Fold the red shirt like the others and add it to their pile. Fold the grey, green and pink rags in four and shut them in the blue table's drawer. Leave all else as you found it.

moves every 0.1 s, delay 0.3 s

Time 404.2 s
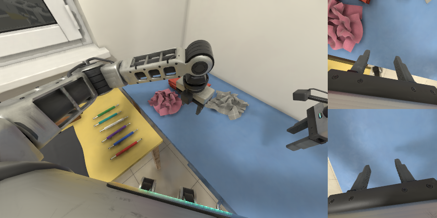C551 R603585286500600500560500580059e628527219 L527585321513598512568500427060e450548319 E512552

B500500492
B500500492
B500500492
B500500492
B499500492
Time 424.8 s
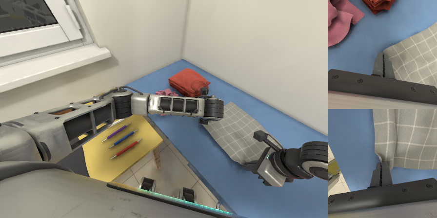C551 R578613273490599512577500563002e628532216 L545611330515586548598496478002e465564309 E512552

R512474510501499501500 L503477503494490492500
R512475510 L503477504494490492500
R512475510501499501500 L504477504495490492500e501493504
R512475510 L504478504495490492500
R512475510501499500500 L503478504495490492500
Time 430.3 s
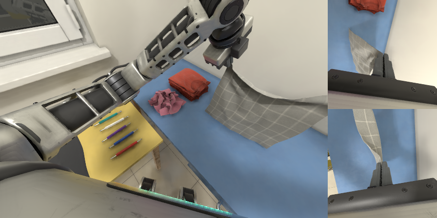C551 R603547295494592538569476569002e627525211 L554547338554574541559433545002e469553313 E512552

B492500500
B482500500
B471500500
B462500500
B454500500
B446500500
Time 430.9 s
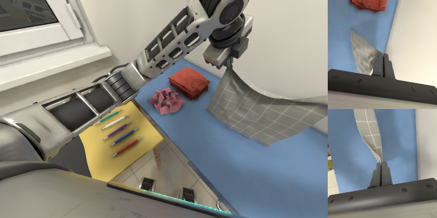C552 R603547295494593538569476569002e627524210 L554547338554574540559433545002e469552313 E512552

B440500500
B437500500
B434500500
B433500500
B433500500
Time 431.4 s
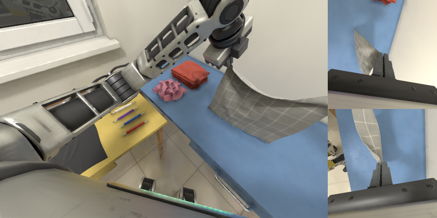C552 R603547295494592538569476569002e627525211 L554547338554574540559433545002e469553313 E512552

B435500500
B438500500
B443500500
B450500500
B457500500
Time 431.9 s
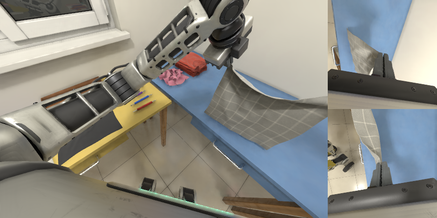C551 R603547295494592538569476569002e627525211 L554547338554574541559433545002e469553314 E512552

B465500500
B475500500
B485500500
hold
B500500493
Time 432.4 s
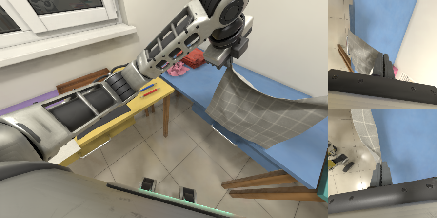C551 R603547295494592538569476569002e627525211 L554547338554574541559433545002e469553314 E512552

B501500481
R501500499 B500500468
L501499498 B499500457
B499500446
B499500438
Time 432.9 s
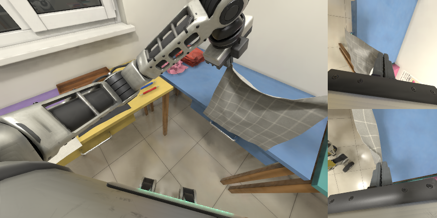C552 R603547295494592538569476569002e627525211 L554547338554574540559433545002e469553313 E512552

R501500499 L501500500 B500500431
B500500427
B500500424
B500500424
L500500499500501500500 B500500426
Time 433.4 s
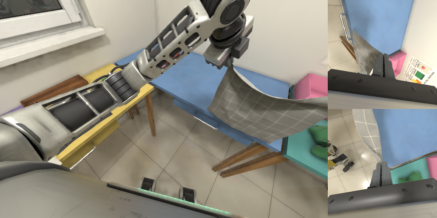C551 R604547294494592538569476569002e627525210 L554547338554574541559433545002e469552313 E512552

B500500431
B500500437
B500500445
L499500501 B500500455
R499500501 B500500466
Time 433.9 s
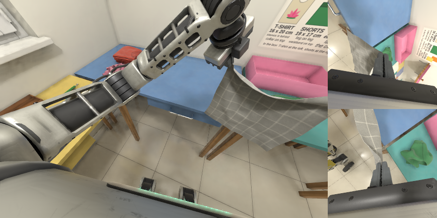C551 R604547294494592538569476569002e627525210 L554547337554574540559433545002e469552313 E512552

B500500478
L499500500
R499500501 L498500501
L499500501
hold
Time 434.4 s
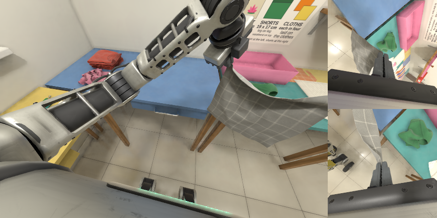C551 R603547295494592538568476569002e627525211 L554547338554574540559433545002e469553313 E512552

hold
hold
hold
hold
hold
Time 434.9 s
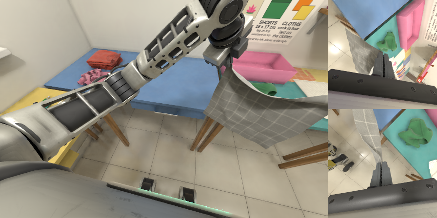C551 R603547295494592538568476569002e627525211 L554547338554574540559433545002e469553313 E512552

R497500499500501500500 L499500501
R484499497498506501500 L495499506501502504500
R469498494497510501500 L490499511501503507500
R462498493496512501500 L487498514501504509500
R461498493496513502500 L487498514501504509500
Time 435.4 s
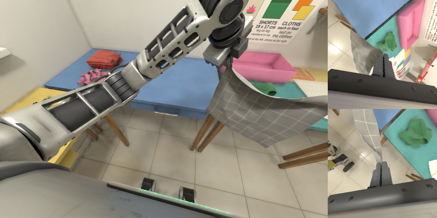C551 R603547295494592538569476568002e627525211 L554547338554574540559433545002e469553313 E512552

R461498493496513502500 L488498513502504509500
R461498492496513502500 L488498513502503509500
R461499492496513502500 L487498514501503509500
R461499493496513502500 L487498513501504509500
R461499497496513502500e488485546 L487499510503507507500
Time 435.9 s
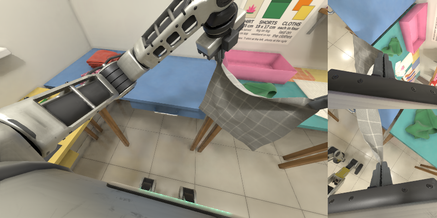C551 R583546291500595533583482553002e628524225 L548546345544581539572442538002e467547316 E512552

R460499501497513503500 L486499507504508506500
R460499502498512503500e480480542 L486499505505509506500
R461499502498512503500e478478538 L487499504505509506500
R461499502498512503500e474479537 L486499505504509505500
R460499502498511503500 L486499505504510505500
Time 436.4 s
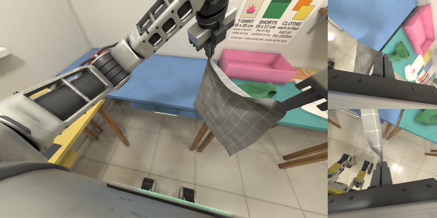C551 R564545289504596526593487535002e623517250 L541546350537585538582451530002e464542318 E512552

R460499503498511503500 L487499505504510505500
R460499502498512504500 L487500505504509506500
R461499502498512503500 L486500504504509506500
R461499502498512503500 L486499505504509506500
R460499502498512503500 L486498505505509505500
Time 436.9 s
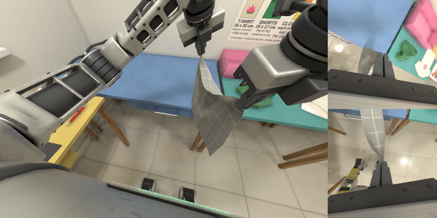C551 R540545290505598521599493512002e608507271 L533545353535585539591459508002e457541320 E512552

R460499502498511503500 L486499505505509505500
R460500502498511503500 L486500505504509505500
R463500502498511503500 L488499505504509505500
R478499501499507502500 L492499503502506503500
R493499501
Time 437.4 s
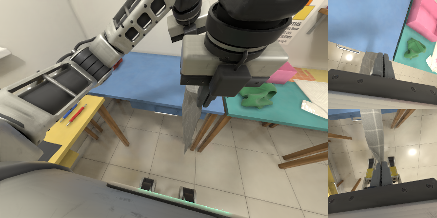C551 R521545292504599516600497491002e588500284 L526545356533585541594468491002e450540321 E512552

R500500500 L501500500500500501500
hold
hold
B501500500
B507500500
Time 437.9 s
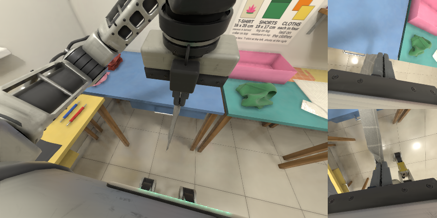C551 R508545292503599514598500479002e578498288 L522545357532585541594474480002e447539321 E512552

B518500501
B530500501
B541500501
B550500501
B557500501
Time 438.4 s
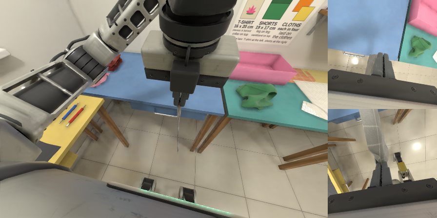C551 R508544292503599514598500479002e578498289 L522544358532585541595474480002e448539322 E512552

B562500501
B565500501
B564500501
B561500501
B556500502
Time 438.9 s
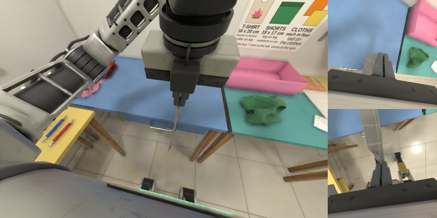C551 R508545292503599514598500479002e578498288 L522544358532585541595474480002e448539321 E512552

B550500502
B541500501
B531500500
B519500500
B508500500
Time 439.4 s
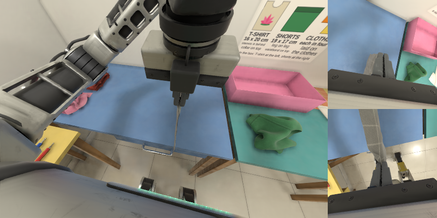C552 R508545292503599514598500479002e578498288 L522545357532586541595474480002e447539321 E512552

hold
hold
hold
hold
hold
